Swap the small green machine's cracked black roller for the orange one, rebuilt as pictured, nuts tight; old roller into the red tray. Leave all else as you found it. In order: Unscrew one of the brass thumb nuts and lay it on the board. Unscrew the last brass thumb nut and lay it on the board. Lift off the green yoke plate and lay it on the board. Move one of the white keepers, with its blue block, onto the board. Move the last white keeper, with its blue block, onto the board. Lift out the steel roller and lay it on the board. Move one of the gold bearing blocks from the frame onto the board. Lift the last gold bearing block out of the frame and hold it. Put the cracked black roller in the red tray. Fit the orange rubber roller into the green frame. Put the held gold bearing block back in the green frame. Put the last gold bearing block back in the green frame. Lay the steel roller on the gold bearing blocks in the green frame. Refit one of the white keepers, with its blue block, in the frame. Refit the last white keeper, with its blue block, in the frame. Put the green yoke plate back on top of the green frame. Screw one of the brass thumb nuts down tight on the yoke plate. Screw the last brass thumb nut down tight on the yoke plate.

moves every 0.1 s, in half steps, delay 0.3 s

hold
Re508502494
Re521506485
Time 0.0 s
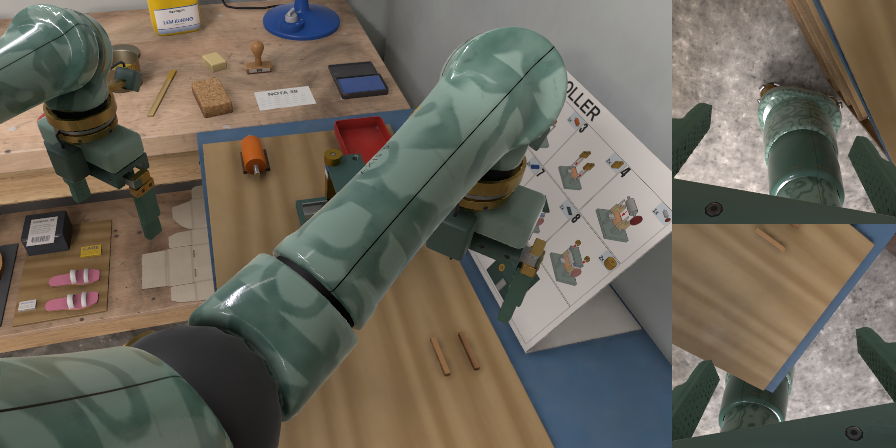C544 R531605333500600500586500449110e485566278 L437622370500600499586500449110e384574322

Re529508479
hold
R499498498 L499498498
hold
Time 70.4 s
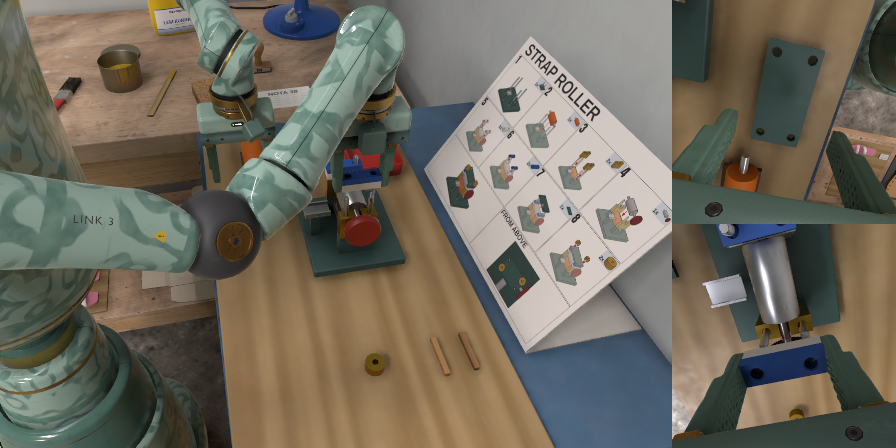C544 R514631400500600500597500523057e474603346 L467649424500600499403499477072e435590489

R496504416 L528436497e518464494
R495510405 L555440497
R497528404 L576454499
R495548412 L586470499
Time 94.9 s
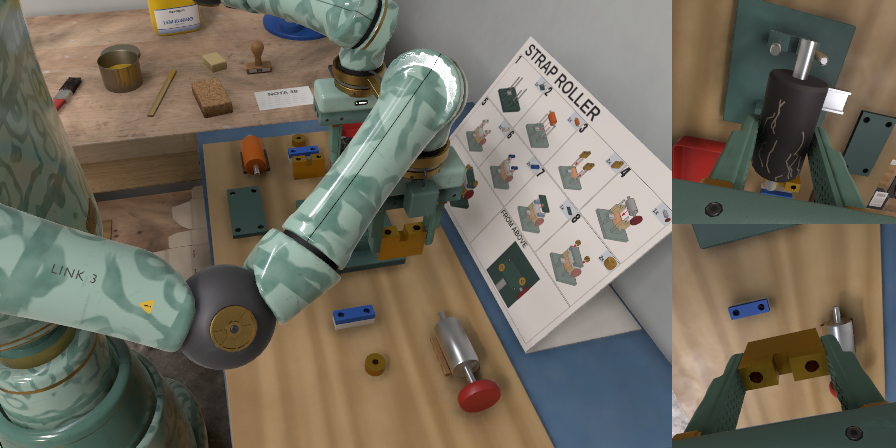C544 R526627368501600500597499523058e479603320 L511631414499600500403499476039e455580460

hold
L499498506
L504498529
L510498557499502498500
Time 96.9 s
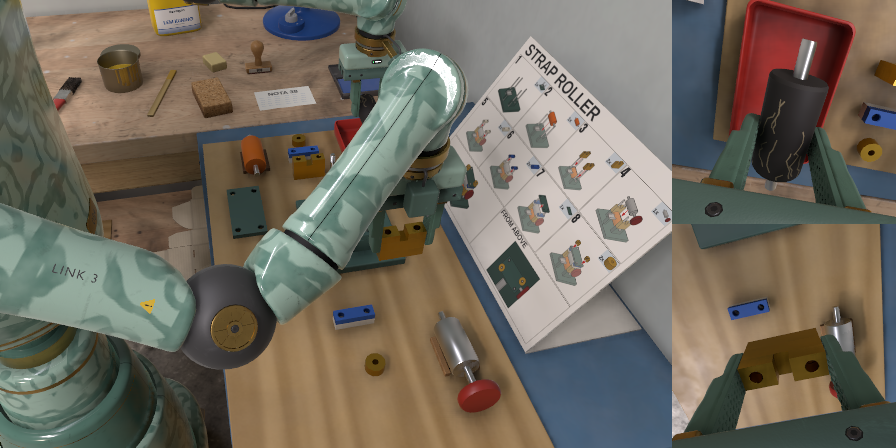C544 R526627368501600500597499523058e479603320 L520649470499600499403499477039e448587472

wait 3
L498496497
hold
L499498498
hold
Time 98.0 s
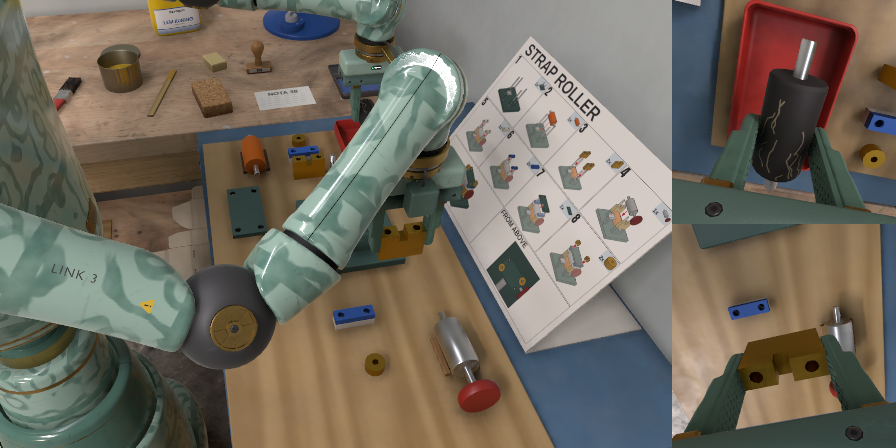C544 R526627368501600500597499523058e479603320 L520650470499600500403499477039e449587472

L500556500
L499542498
L497526500502500499514
L497510500502500499511
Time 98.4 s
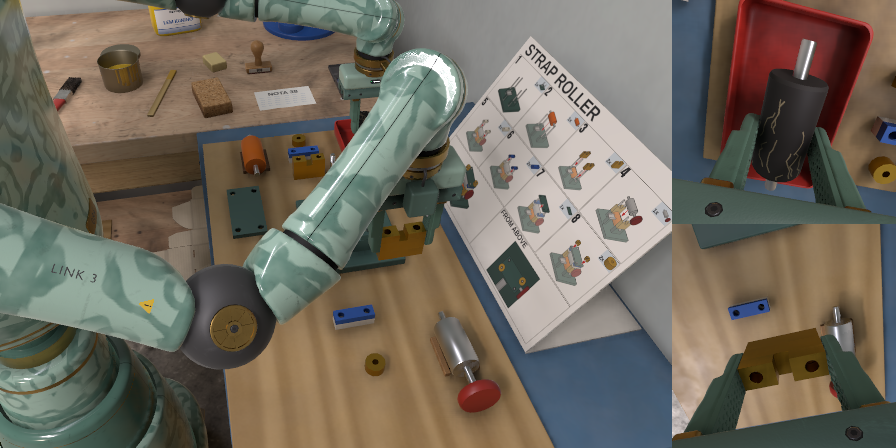C544 R526627368501600500597499523058e479603320 L521659470499600499403499477039e450590467

hold
L500500500
L500494500
L500466500
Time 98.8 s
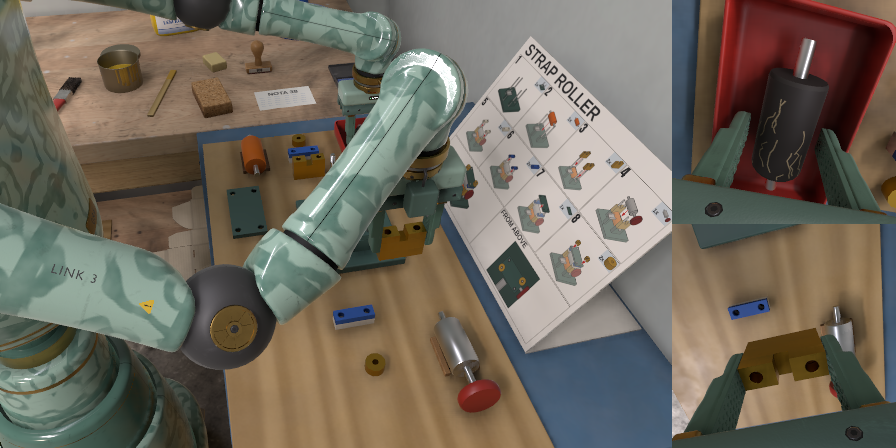C544 R526627368501600500597499523058e479603320 L520665470500600500403500477051e451592463

L494438499e486480549
L476422498
L453422493498500501500
L423442486
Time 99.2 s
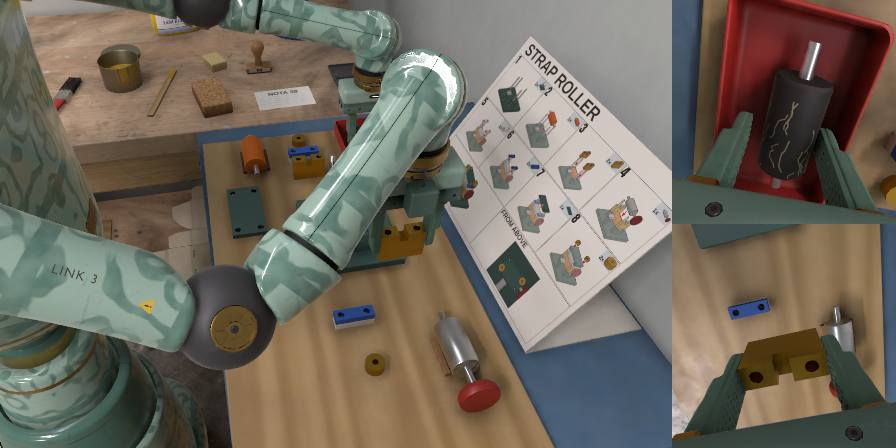C544 R526627368501600500597499523058e479603320 L521663470500600500403500477050e450592465

L401468483
L390486481
L389494480498500501506
L388498478
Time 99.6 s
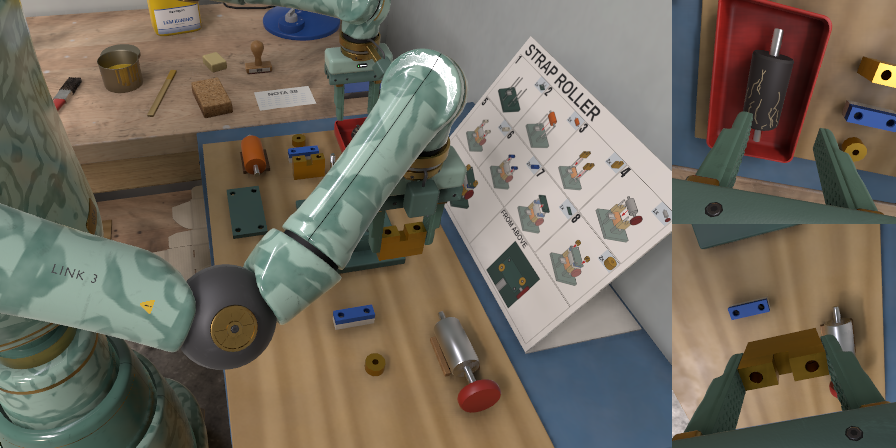C544 R526627368501600500597499523058e479603320 L512648468501600500403501477050e441588483

L388500478
L391502480
L397506481
L422514485
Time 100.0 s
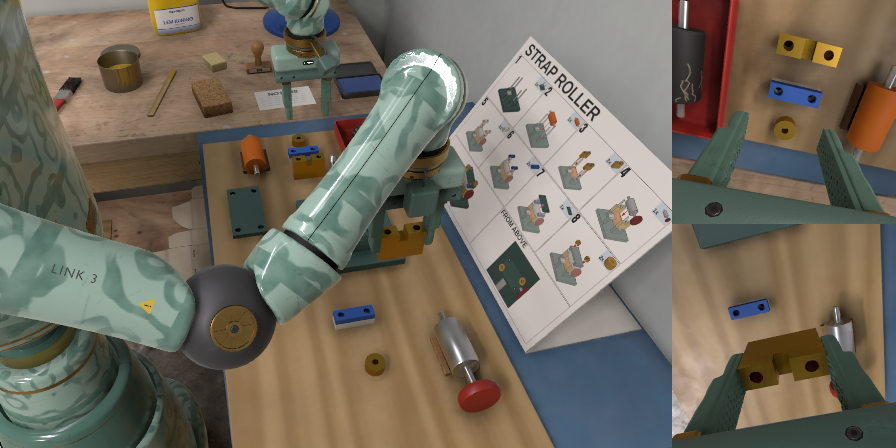C544 R526627368501600500597499523058e479603320 L489646464502600500403502477056e424589498

L449520490
L475516496
L490506497500500503500
hold
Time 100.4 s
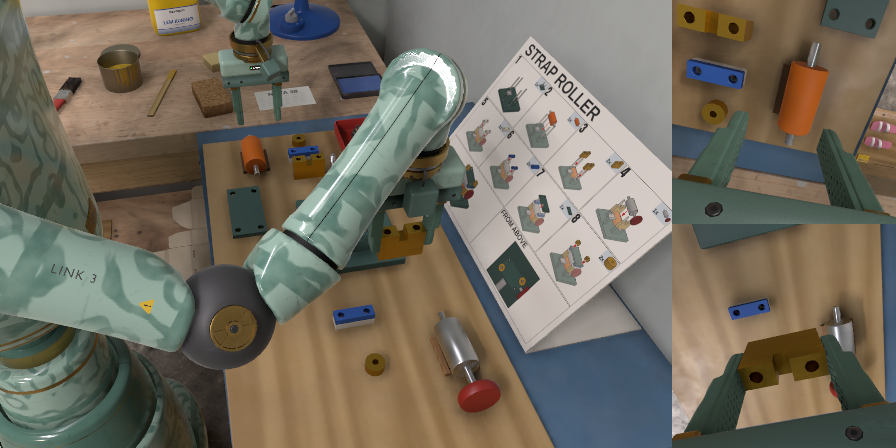C544 R526627368501600500597499523058e479603320 L469647460501600500403501477056e412588505

hold
L498522501
L498544501
R498498501 L498560501
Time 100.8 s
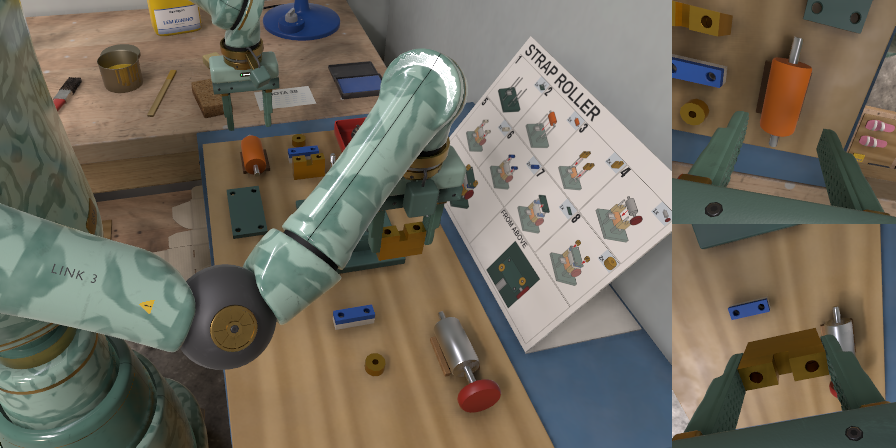C544 R526627368501600500597499523058e479603320 L466649459500600500403500477056e410588506

L498562501
L498554501
L500538500
L499518498
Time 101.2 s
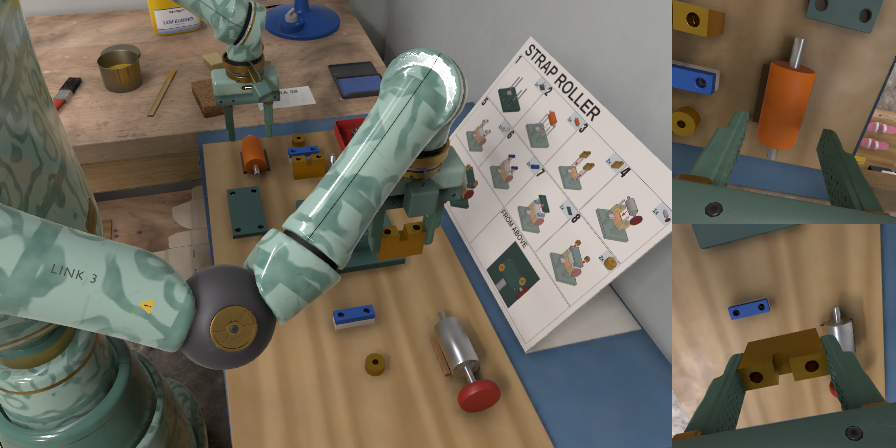C544 R526627368501600500597499523058e479603320 L466657460499600500403499477056e410592504

hold
hold
hold
L498500501500500500472
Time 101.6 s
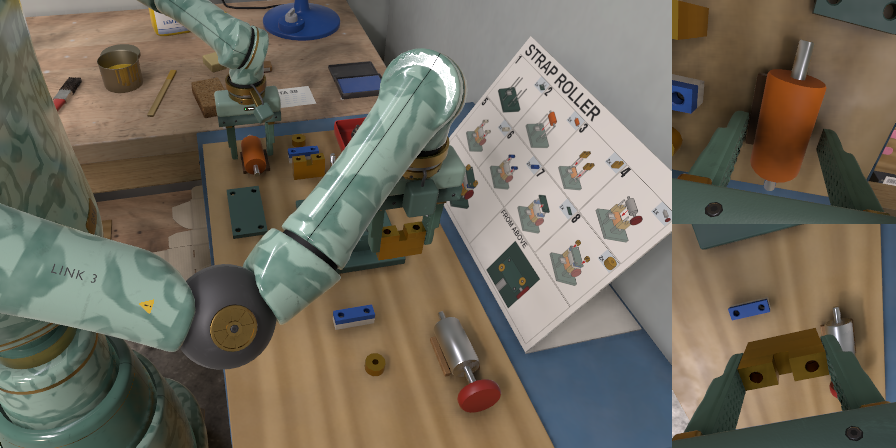C544 R526627368501600500597499523058e479603320 L466666460499600500403499477056e410596503

hold
hold
hold
L497486500
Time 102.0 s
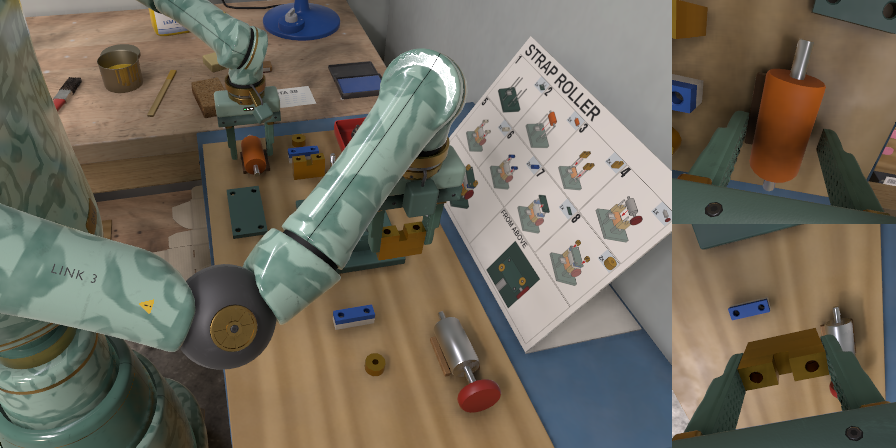C544 R526627368501600500597499523058e479603320 L466666460500600500403500477042e410596503

L497464500
L500436497
L505412494
L514402485
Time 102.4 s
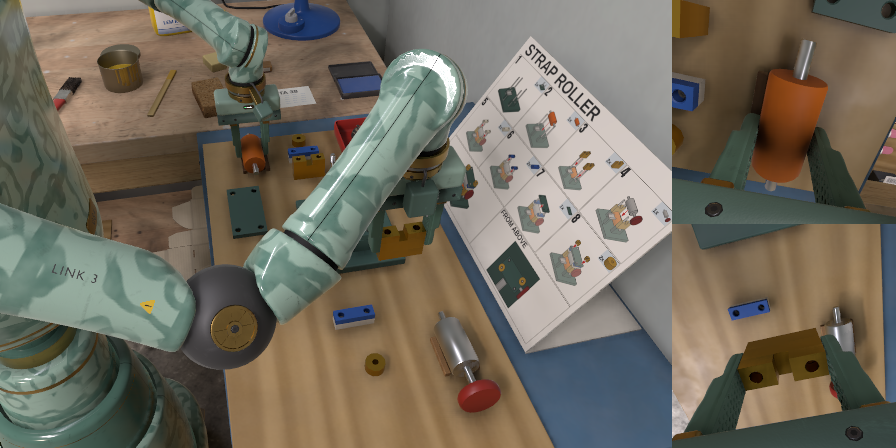C544 R526627368501600500597499523058e479603320 L466664460500600500403500477039e410596503

L526406471
L540418456
L552432445
L562448435
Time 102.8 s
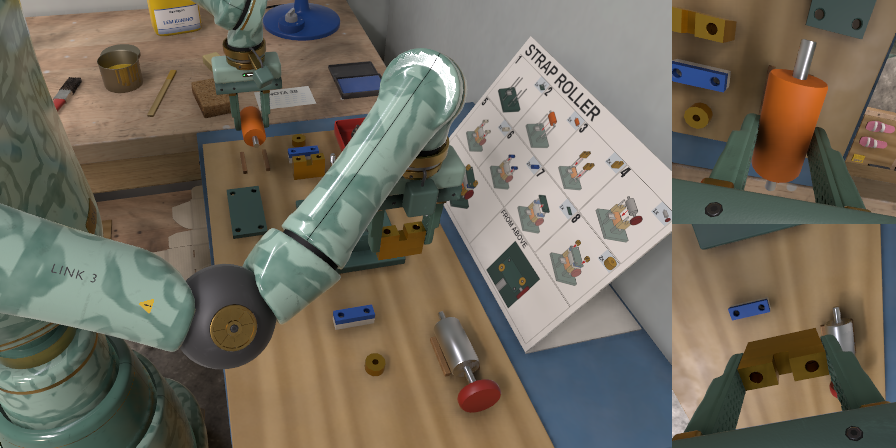C544 R526627368501600500597499523058e479603320 L468646458500600500403500477039e412588505

L565460430
L566472427
L569480428
L569488425
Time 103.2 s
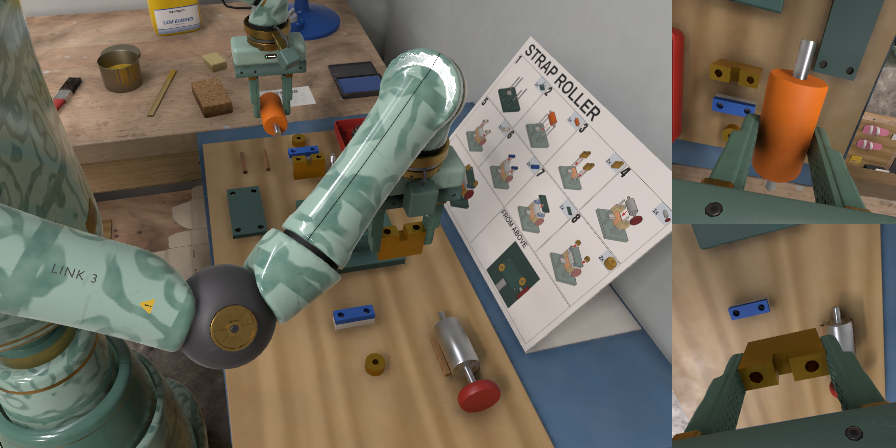C544 R526627368501600500597499523058e479603320 L480633446499600500403499477039e427582498

L569492425
L569496425
L569496428
L559498438
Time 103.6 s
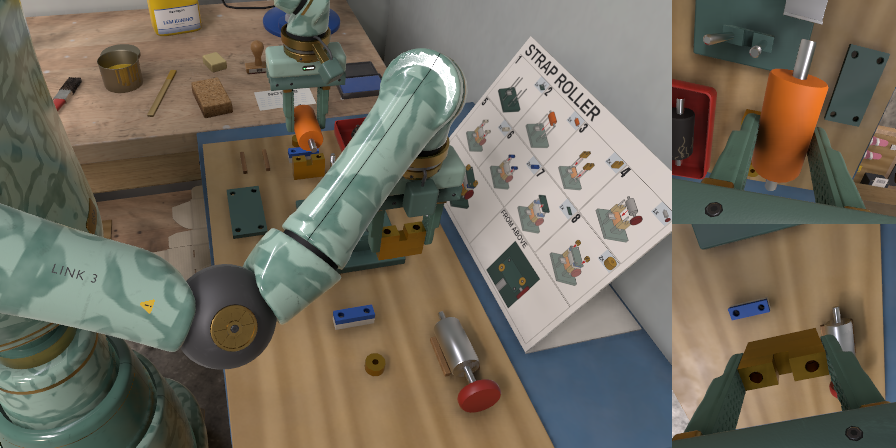C544 R526627368501600500597499523058e479603320 L495630430498600500403498477039e443580484

L545498453
L526498471
L511498487
hold
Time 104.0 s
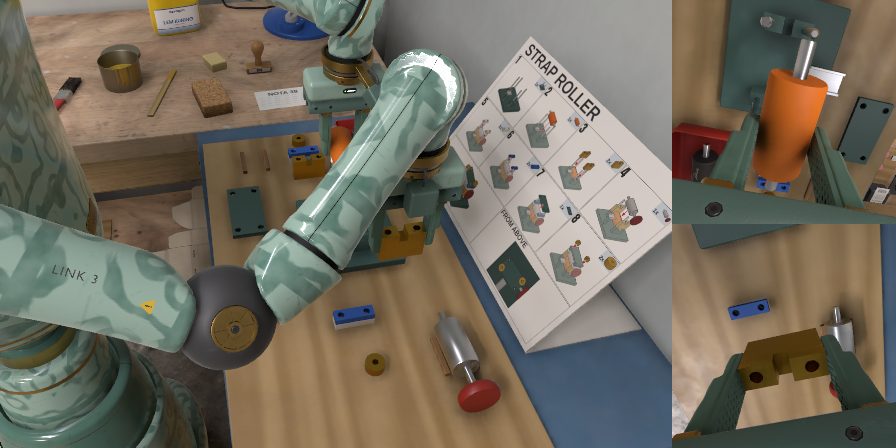C544 R526627368501600500597499523058e479603320 L508630416498600500403498477039e454579465

hold
hold
hold
hold
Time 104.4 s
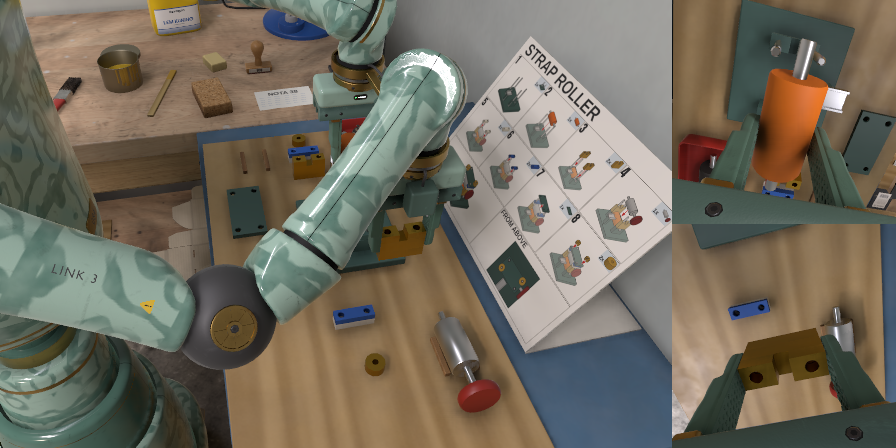C544 R526627368501600500597499523058e479603320 L511630414500600500403499477039e456579460

L497498502
hold
L498498501
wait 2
L497524500500500507500
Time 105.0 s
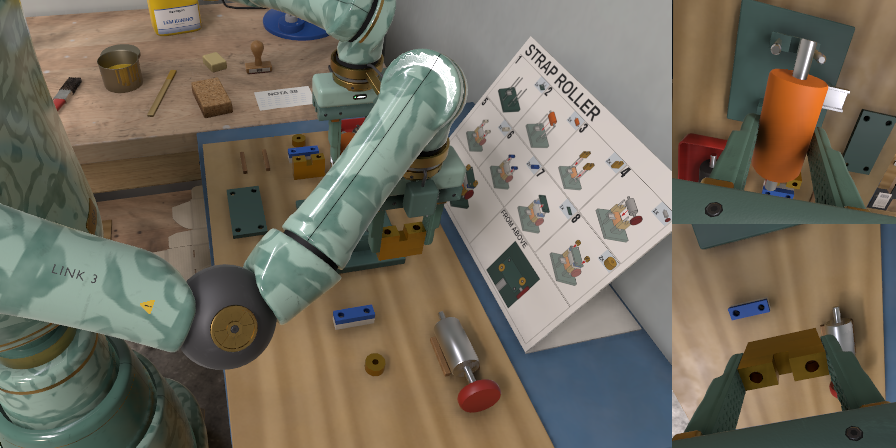C544 R526627368501600500597499523058e479603320 L511630414500600500403500477039e455579460

L497552500501498514500
L499570498499498516500
L499572498497500517500
L497572500496500515500
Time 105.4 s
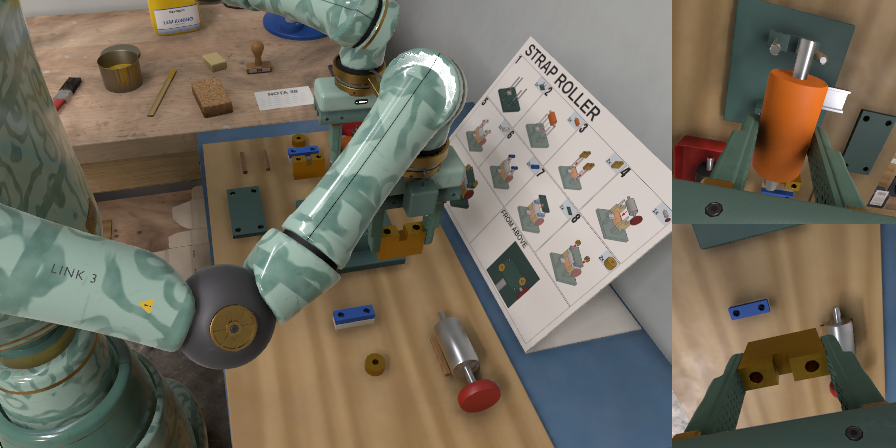C544 R526627368501600500597499523058e479603320 L511634414496600500403496477039e456580459

L497566500498500514500
L497552500497500510500
L499540498499500506500
L500532500
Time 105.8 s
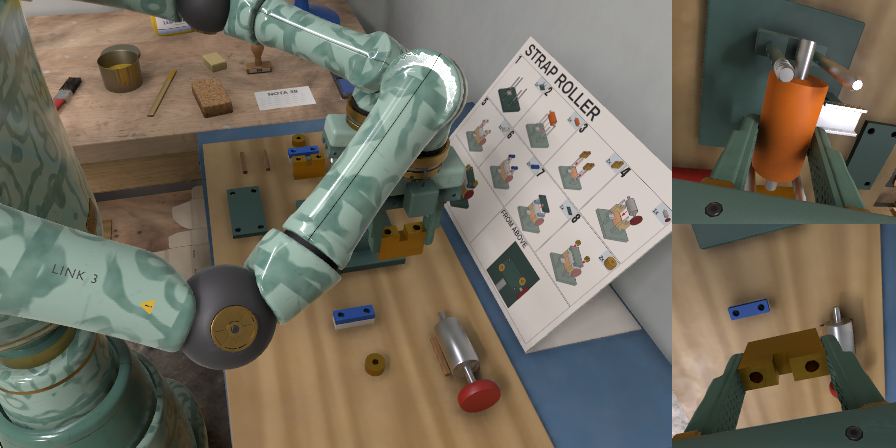C544 R526627368501600500597499523058e479603320 L510650414483599498404483476039e456587450

L500526500
L500516500
hold
hold
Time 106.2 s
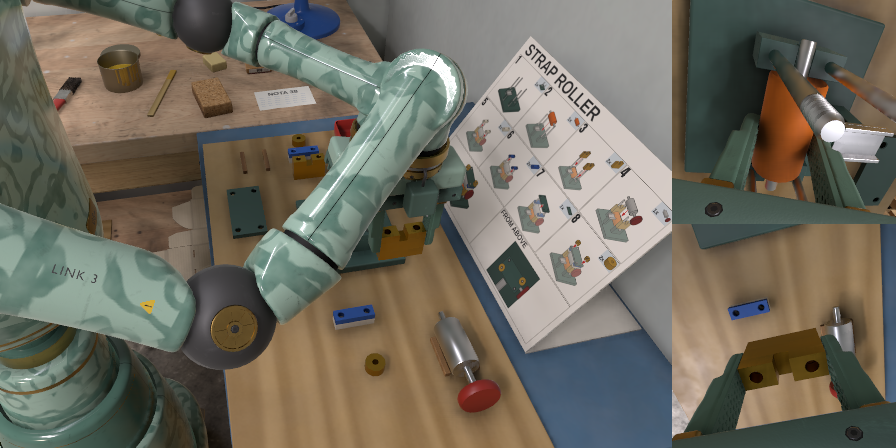C544 R526627368501600500597499523058e479603320 L510659414479598497405479476039e456591442

hold
L499502498501500502514
L499502498503500500507
hold
L498498501
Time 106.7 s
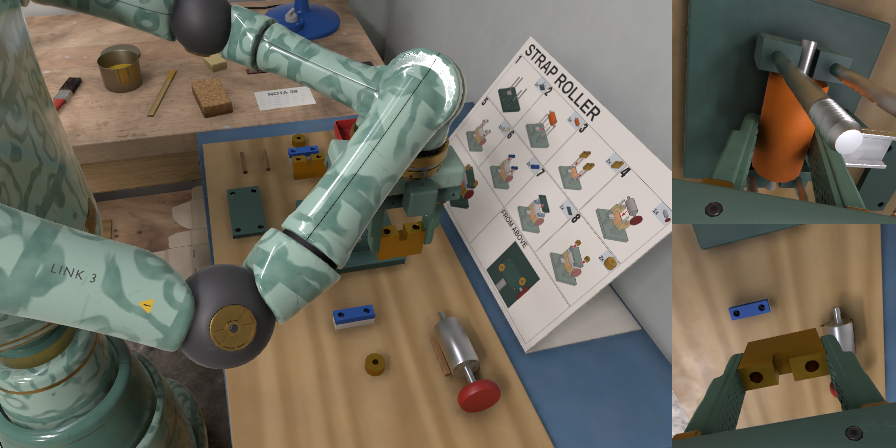C544 R526627368501600500597499523058e479603320 L511660414479598496405479477039e456592442

L498494501
L504474502
L508454501
L508448501
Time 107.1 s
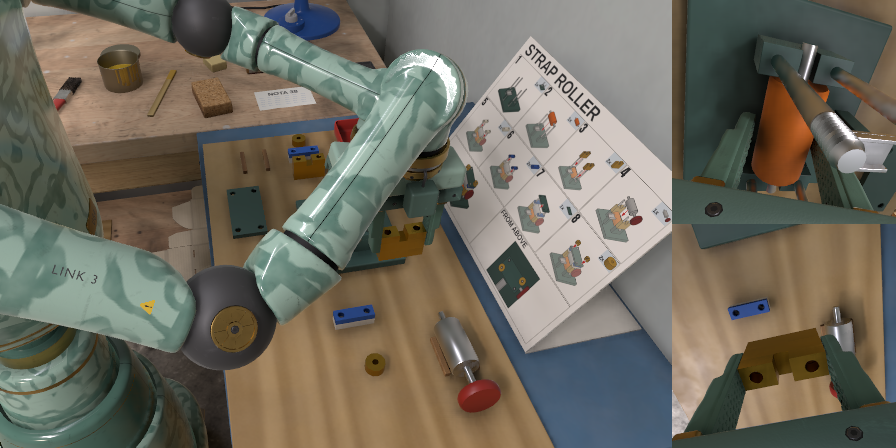C544 R526627368501600500597499523058e479603320 L511660414479598497405479477046e456592441

L507450500
L503440500
R497498502 L498428501
R489496523 L494414512499500498500
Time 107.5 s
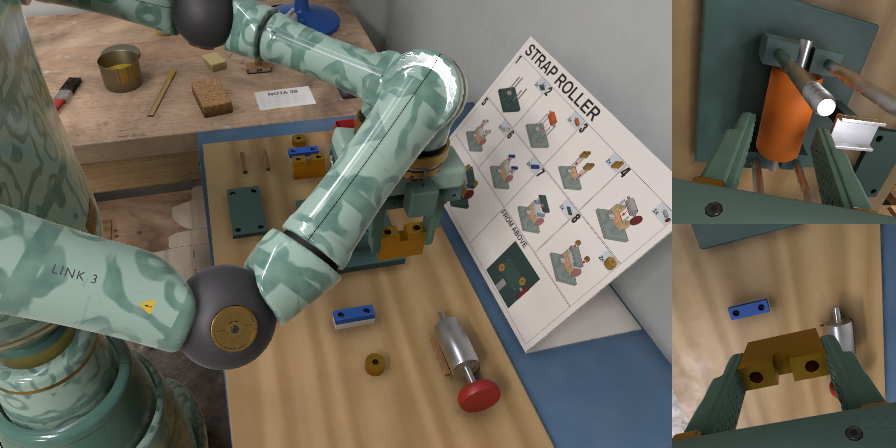C544 R526627368501600500597499523058e479603320 L512653414479598497405479477046e457588442

R481496549 L486412525498500494500
R474496576 L470440557501500492500
R467498594 L454474583501500492500
R464496600 L445494594501500492500
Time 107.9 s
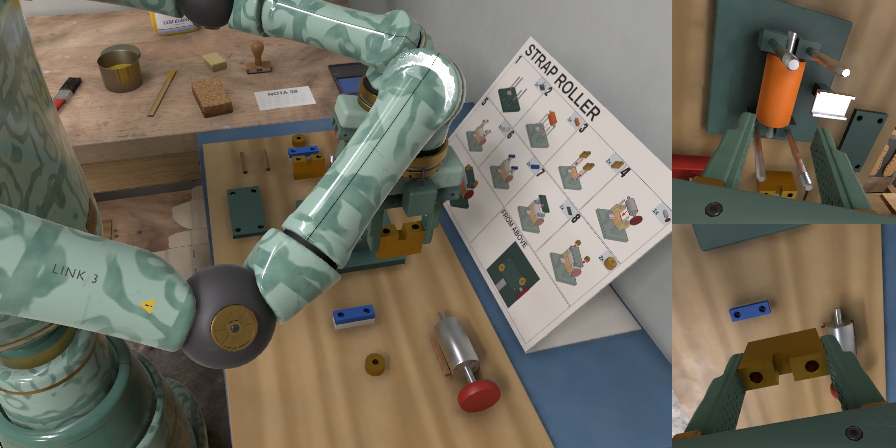C544 R525628370501600500597499523058e479603321 L513638415480598497405480477046e458582447

R465496595500500500500 L443504596500500490528
R471496576 L445518592500500490500
R479496552 L451534585501500492500
R490496527e494494519 L463560564501500492500
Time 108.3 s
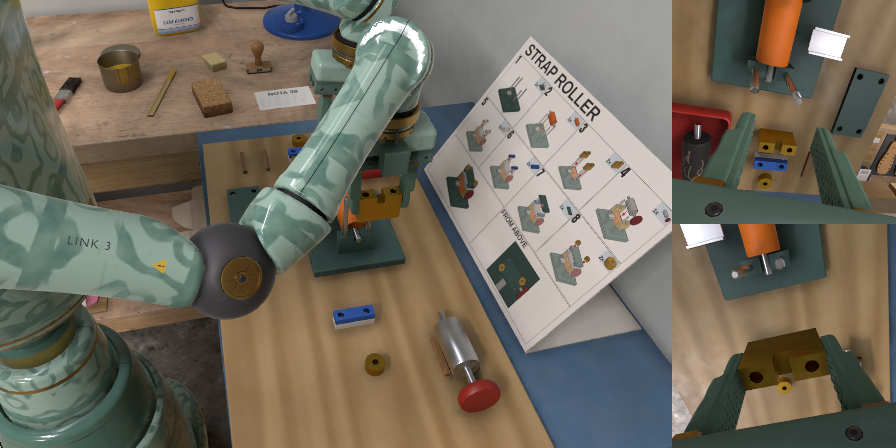C544 R519628388500600500597500523058e478602335 L504630430487599498404487477046e451580470

R496498508 L475580543501500492500
L488574521502500493500
L496554508501500494500
L498528501
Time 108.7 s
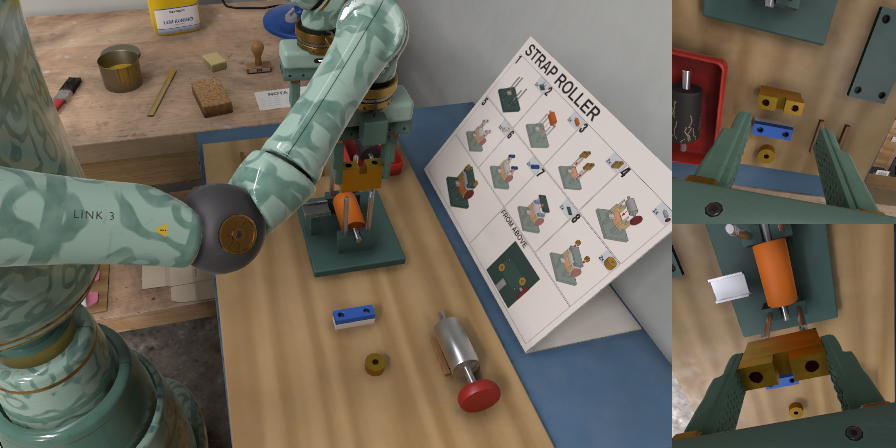C544 R514627400501600500597500523058e475601346 L495637447495600499403495477067e437587488

hold
L499500498
hold
hold
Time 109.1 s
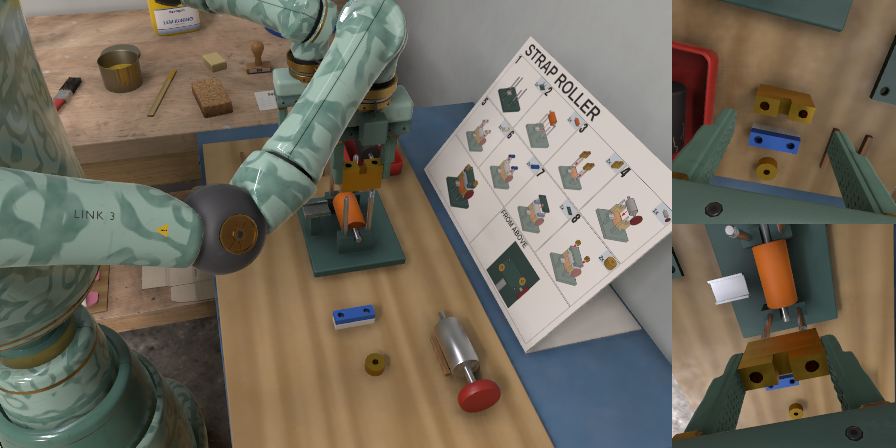C544 R514627400500600500597500523058e475601346 L493649450499600499403499477074e432594489

hold
R499496498
R500498497
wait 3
R498506501 L499520498
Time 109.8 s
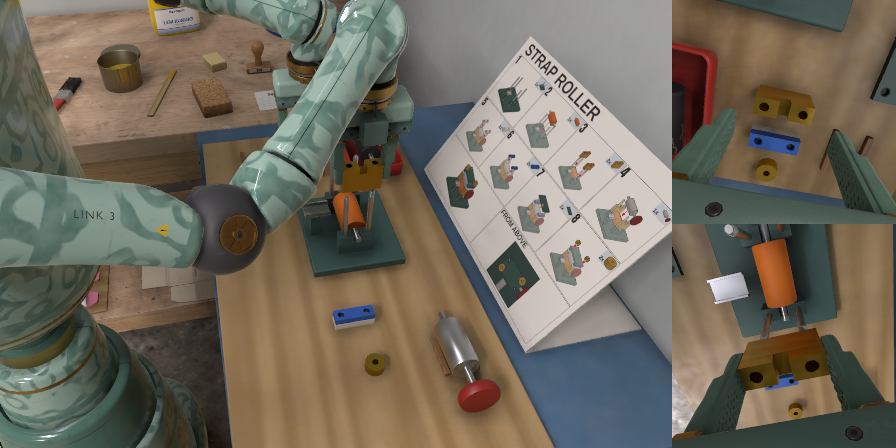C544 R514628400500600500597500523058e475601345 L493649450499600499403499477074e432594489

R499516498 L499542498
R499520498 L500556500
R500520500 L498558501502500499500
R499532498 L497550500
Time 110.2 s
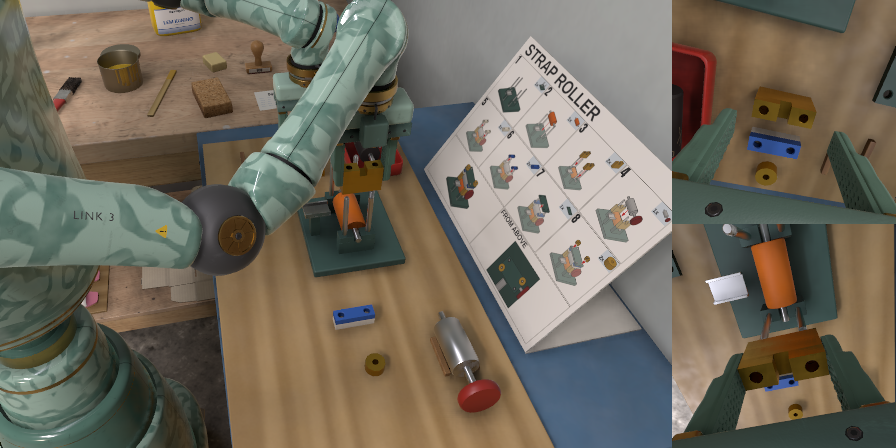C544 R514629400500600500597500523058e475601346 L493652450499600499403499477074e432595489

R499544498 L499536498
R499562498 L499518498
R499570498e467536512
R499562498e473528510
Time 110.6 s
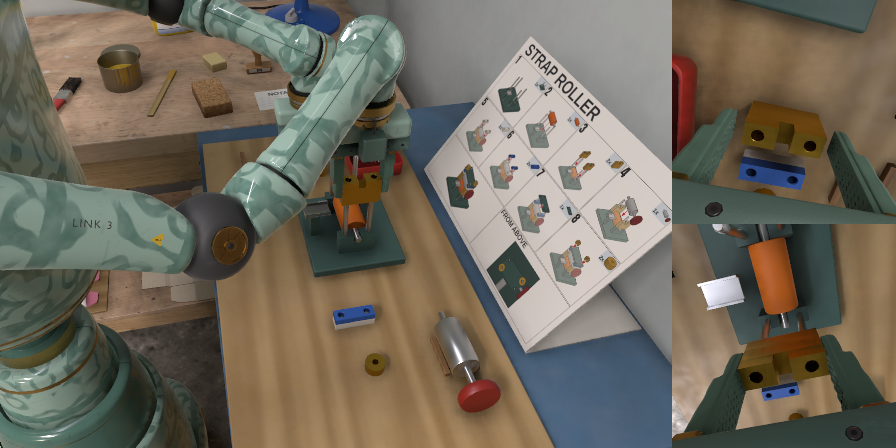C544 R514635400500600500597500523058e472605347 L493664450499600500403499477074e431601486

R499548498e479520508
R499526498e488512504
Re497504500
R499500498
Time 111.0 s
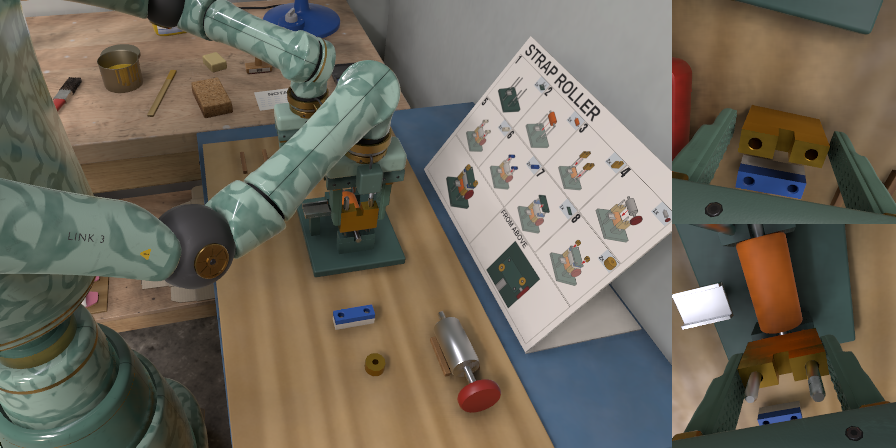C544 R514649400500600500597500523058e465612350 L493665450500600500403500477074e431602485

hold
R499502498500500500514 L500500500500500500472
hold
hold
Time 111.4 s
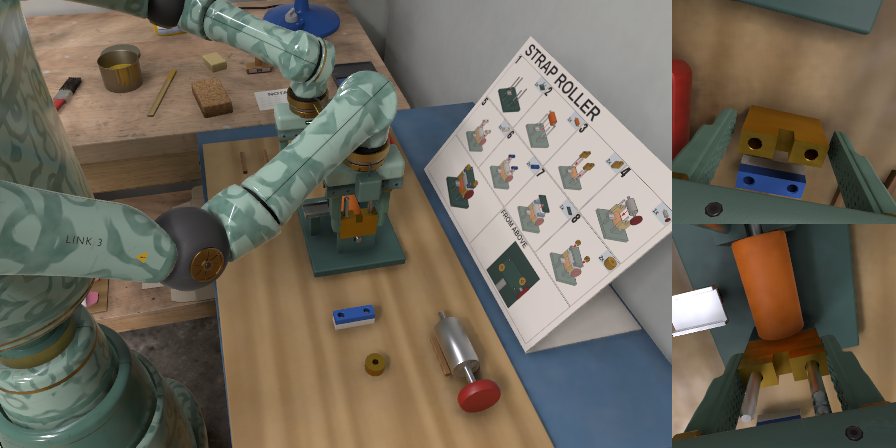C544 R514651400501600500597499523058e464613350 L493665450500600500403500477074e431602486

R500498500
R500492500 L499494498
R500468500 L499474498
R498440501 L500446500
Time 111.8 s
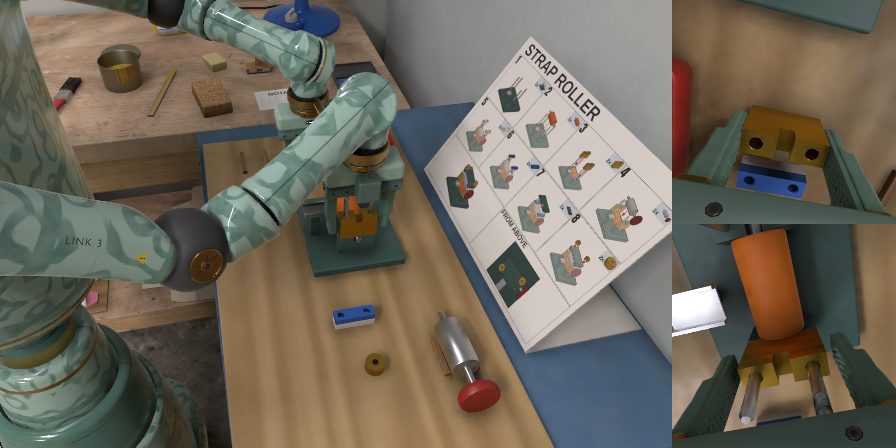C544 R514652400501600500597499523072e464614350 L493665450500600500403500477058e431602485

R499416498 L502416499
R505406489 L502396493
R524422465498500501500 L510390480
R541448438 L518396467
